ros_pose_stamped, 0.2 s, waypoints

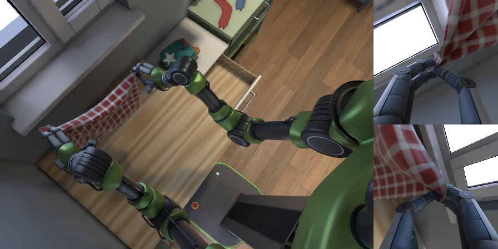R 700 -116 1112, 94 21 -28, 32 -23 92, 0, tips 0 -3 141, 12 5 145, -12 4 144. L 704 247 1222, 98 -1 -21, -17 51 -85, 0, tips 0 2 140, 12 -9 145, -12 -2 143. Base. Camera 285 133 1918, 15 -24 -96, -79 -61 3
right_pose: {position: {x: 0.6998, y: -0.1161, z: 1.1117}, orientation: {x: 0.587, y: 0.542, z: 0.522, w: 0.299}}
right_gripper: {position: 0.0000}
right_thumb: {thumb_x: 0.0000, thumb_y: -0.0026, thumb_z: 0.1407}
right_index: {index_x: 0.0115, index_y: 0.0053, index_z: 0.1446}
right_middle: {middle_x: -0.0115, middle_y: 0.0044, middle_z: 0.1443}
left_pose: {position: {x: 0.7044, y: 0.2470, z: 1.2217}, orientation: {x: -0.383, y: 0.676, z: -0.317, w: 0.544}}
left_gripper: {position: 0.0000}
left_thumb: {thumb_x: 0.0000, thumb_y: 0.0023, thumb_z: 0.1404}
left_index: {index_x: 0.0115, index_y: -0.0090, index_z: 0.1451}
left_middle: {middle_x: -0.0115, middle_y: -0.0023, middle_z: 0.1427}
base: {forward: 0.0000, left: 0.0000, turn_left: 0.000}

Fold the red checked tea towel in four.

right_pose: {position: {x: 0.7070, y: -0.1238, z: 1.1308}, orientation: {x: 0.581, y: 0.548, z: 0.497, w: 0.340}}
right_thumb: {thumb_x: 0.0000, thumb_y: 0.0117, thumb_z: 0.1328}
right_index: {index_x: 0.0115, index_y: -0.0093, index_z: 0.1374}
right_middle: {middle_x: -0.0115, middle_y: -0.0096, middle_z: 0.1372}
left_pose: {position: {x: 0.7105, y: 0.2501, z: 1.2101}, orientation: {x: -0.421, y: 0.659, z: -0.340, w: 0.523}}
left_thumb: {thumb_x: 0.0000, thumb_y: -0.0115, thumb_z: 0.1323}
left_index: {index_x: 0.0115, index_y: 0.0083, index_z: 0.1370}
left_middle: {middle_x: -0.0115, middle_y: 0.0069, middle_z: 0.1376}
base: {forward: -0.0002, left: 0.0000, turn_left: 0.000}
